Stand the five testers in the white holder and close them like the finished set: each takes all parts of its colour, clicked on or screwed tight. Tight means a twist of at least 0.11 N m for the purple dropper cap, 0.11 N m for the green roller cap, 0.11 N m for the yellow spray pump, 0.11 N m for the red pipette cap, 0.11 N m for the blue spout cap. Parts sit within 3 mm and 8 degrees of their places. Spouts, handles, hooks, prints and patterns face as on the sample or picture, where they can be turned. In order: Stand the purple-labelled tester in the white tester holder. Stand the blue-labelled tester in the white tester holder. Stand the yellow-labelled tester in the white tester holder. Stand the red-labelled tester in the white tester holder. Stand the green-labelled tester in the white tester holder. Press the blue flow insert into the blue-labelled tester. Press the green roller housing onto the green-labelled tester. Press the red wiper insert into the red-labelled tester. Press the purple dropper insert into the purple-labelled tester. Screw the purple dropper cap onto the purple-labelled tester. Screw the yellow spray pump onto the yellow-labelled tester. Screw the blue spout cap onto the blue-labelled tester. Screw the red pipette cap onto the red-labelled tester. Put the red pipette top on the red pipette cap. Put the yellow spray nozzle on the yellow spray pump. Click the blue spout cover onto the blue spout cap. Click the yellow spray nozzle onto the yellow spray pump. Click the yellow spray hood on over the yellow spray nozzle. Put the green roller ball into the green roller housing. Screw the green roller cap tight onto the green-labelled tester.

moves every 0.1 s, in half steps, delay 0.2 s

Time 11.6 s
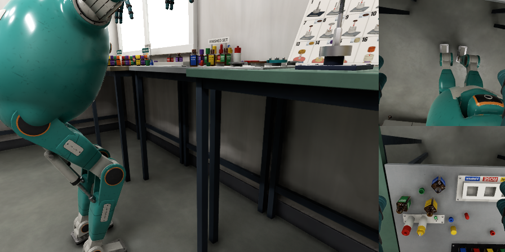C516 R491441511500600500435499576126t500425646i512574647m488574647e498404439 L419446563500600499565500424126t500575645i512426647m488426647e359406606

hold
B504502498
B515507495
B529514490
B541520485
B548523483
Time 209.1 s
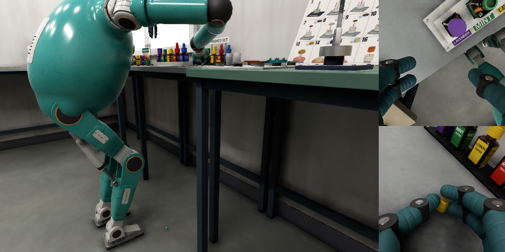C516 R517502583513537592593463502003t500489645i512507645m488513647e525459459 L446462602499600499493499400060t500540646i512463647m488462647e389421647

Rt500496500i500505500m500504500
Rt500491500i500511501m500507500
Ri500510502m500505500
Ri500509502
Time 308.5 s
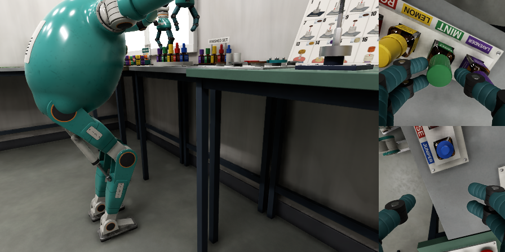C516 R496462535499600500593500536060t500460646i512538646m488537646e506429464 L465481583500600500411500545029t500523645i512476647m488478647e422438643

L500498497500392500500
L500498497500392500500
L502500496500394500500
L503500497499394498500e493476498
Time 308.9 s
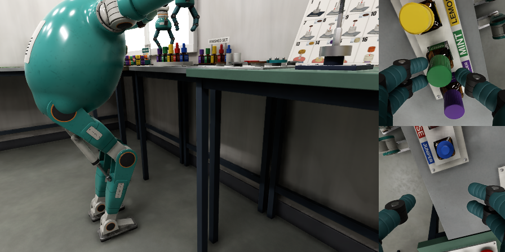C516 R496462535499600500593500536060t500460646i512538646m488537646e506429464 L465480583500600500406500466031t500524645i512476647m488477647e421434643

L502500499500392500500
L502498499500392500500
L502500499500392500500
L503500500499392498500
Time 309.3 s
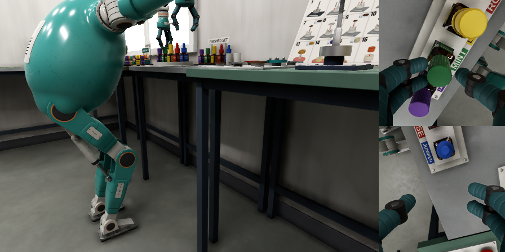C516 R496462535500600500593500536060t500460646i512538646m488537646e506429464 L466480582500600500459500409031t500524645i512476647m488477647e420429642

L503500500500394500500e493476495
L502500499500394500500
L501498502500392500500
L501498502500392500500
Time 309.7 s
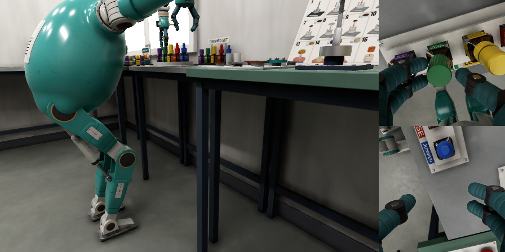C516 R496462535499600500593500536060t500460646i512538646m488537646e506429464 L466480582500600500538500408031t500524645i512476647m488477647e419425641

L501500502500392500500e492474494
L501500502500392500500
L500500503500392500500t500497500i500503500m500503500
L500500503500394500500t500495500i500505500m500505500
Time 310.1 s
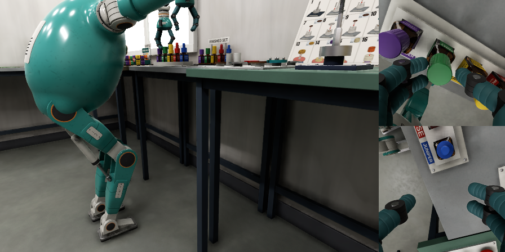C516 R496462535499600500593500536060t500460646i512538646m488537646e506429464 L466480582499600500593501464031t500524645i512476647m488477647e418420640

L498498501500398500500e491474492
L500500500500434500500t500495500i500505500m500505500
L500500500500476500500t500498500i500502500m500505500
Lt500501500i500500499m500505500
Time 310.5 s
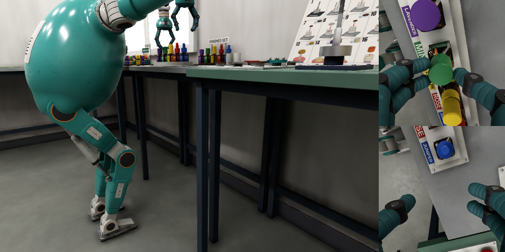C516 R496462535499600500593500536060t500460646i512538646m488537646e506429464 L466480583499600500591501542024t500521645i512480647m488480647e416415638

L500500500500504500500t500494498i500505499m500504499
L500500500500538500500t500480491i500515494m500513494
L500500497500580500500t500472487i500521492m500518492
L500500497500600500500m500518492
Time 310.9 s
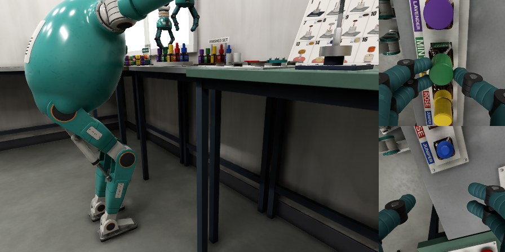C516 R496462535499600500593500536060t500460646i512538646m488537646e506429464 L466480583499600500586501550022t500521646i512481646m488483647e416415638

L502500499500604500500t500475488e505518506
L499500498500604500500
L499500498500604500500i500521492
L500502497500604500500
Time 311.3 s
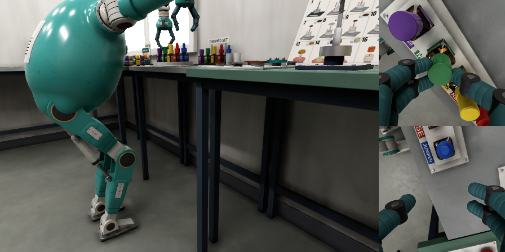C516 R496462535499600500593500536060t500460646i512538646m488537646e506429464 L466480583499600500599501485018t500518645i512482646m488484646e417419639

L499502498500604500500
L499500498499604498500e505518503
L499500498499604498500t500474487i500522491m500520491
L497500500500604500500
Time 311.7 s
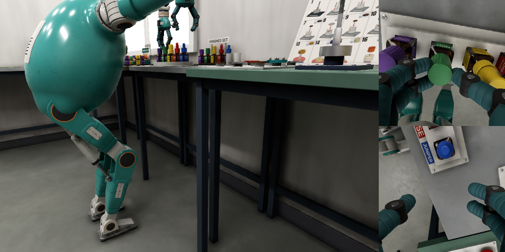C516 R496462535499600500593500536060t500460646i512538646m488537646e506429464 L466480582499600500560501420018t500518645i512482646m488484646e419424641

L497502500500604500500
L499502498500604500500e502518506
L498500501500604500500
L498502501500604500500t500472486i500524490m500521491
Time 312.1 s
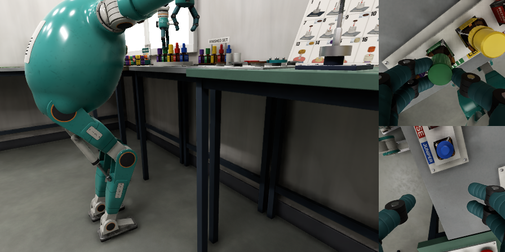C516 R496462535499600500593500536060t500460646i512538646m488537646e506429464 L466480582500600500486500401017t500518645i512482646m488484646e420429642

L498502501498604501500
L498502501500604500500t500471484i500525489m500522490
L498502501500604500500t500468481i500528487m500524488e504512502
L498502501501604502500t500467481m500525488
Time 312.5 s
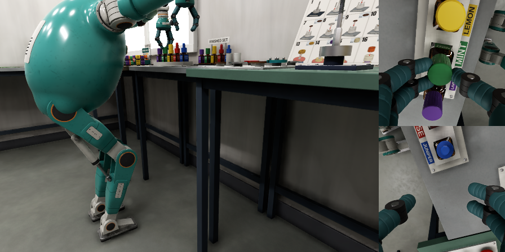C516 R496462535499600500593500536060t500460646i512538646m488537646e506429464 L465481582500600499420500440017t500517645i512482646m488484646e421433643

L500502503501602502500
L501502502500584500500i500529487
L498502501500562500500
L498502501501536502500
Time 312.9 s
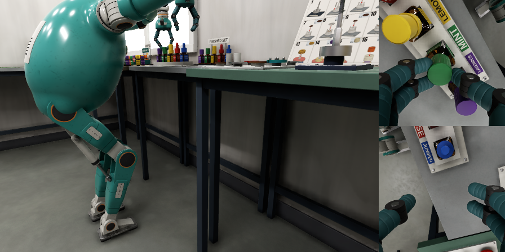C516 R496462535499600500593500536060t500460646i512538646m488537646e507429464 L465481583500600500401500513017t500517644i512481646m488485646e422437643

hold
L499502498498504501500
hold
hold
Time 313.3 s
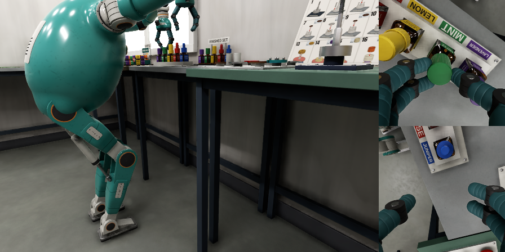C516 R496462535499600500593500536060t500460646i512538646m488537646e507429464 L465481583500600500409500541017t500517644i512481646m488485646e422438643

L499500498t500473486i500525489m500520491
Lt500489496i500510497m500508497
Lt500501500i500499500m500499500
Lt500502500i500498500m500498500
L499500498t500503500i500498500m500497500
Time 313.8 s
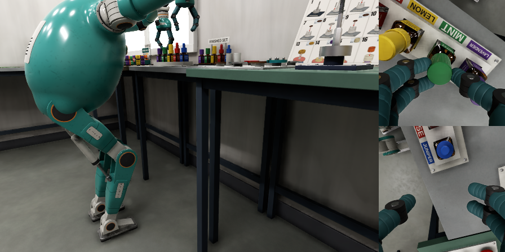C516 R496462535499600500593500536060t500460646i512538646m488537646e507429465 L466481583500600499409500542018t500518645i512480647m488485646e422439643

Lt500503500i500497500m500496500
Lt500505500i500496500m500492500
L500496500
L500482500t500512501i500490500m500487501e494470499
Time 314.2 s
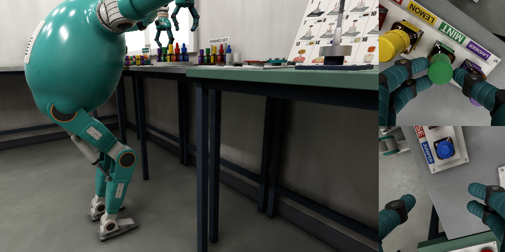C516 R496462535499600500593500536060t500460646i512538646m488537646e507429464 L465481583499600499409500542025t500521645i512477647m488481646e422439643

L497466503t500515501i500487500m500485501e484450500
L478456521
L459454542t500508500m500492500
L445456556
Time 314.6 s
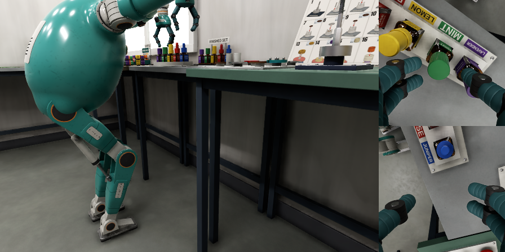C516 R496462534499600500593500536060t500460646i512538646m488537646e507429465 L465476584499600499409500542050t500534646i512467647m488468647e421433643

L440460560
L445466553501498502500
L456474544e446484526
L467482532
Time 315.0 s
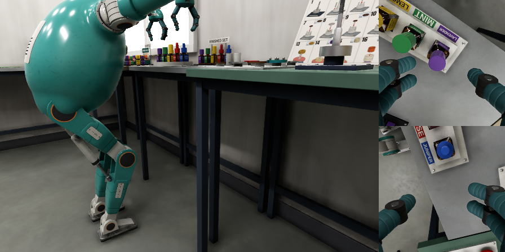C516 R496462535499600500593500536060t500460646i512538646m488537646e506429464 L453466595500600499409501542059t500539646i512462647m488462647e409429651

L477486522
L489492512
hold
hold
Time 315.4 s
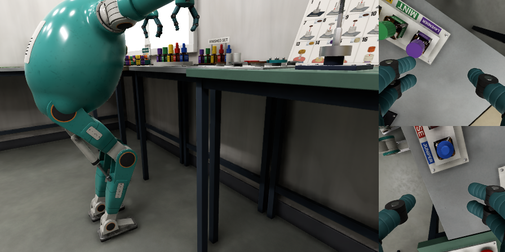C516 R496462535499600500593500536060t500460646i512538646m488537646e507429464 L446462602500600499409500541060t500539646i512462647m488462647e399427656

hold
hold
hold
hold
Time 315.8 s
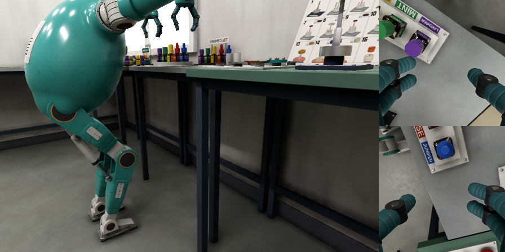C516 R496462535499600500593500536060t500460646i512538646m488537646e507429465 L446462602499600499409500541060t500539646i512462647m488462647e399427656

hold
hold
hold
hold
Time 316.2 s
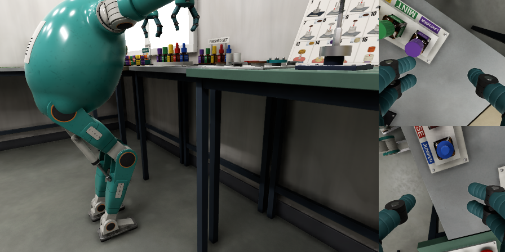C516 R496462535499600500593500536060t500460646i512538646m488537646e507429465 L446462602499600499409500541060t500539646i512462647m488462647e399427656

hold
hold
hold
hold
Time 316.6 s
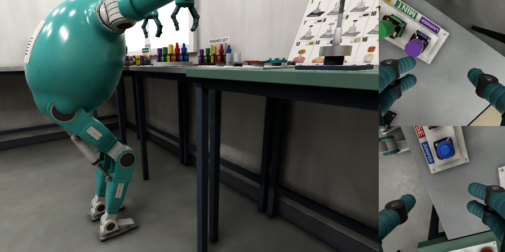C516 R496462535499600500593500536060t500460646i512538646m488537646e507429465 L446462602499600499409500541060t500539646i512462647m488462647e399427656

done
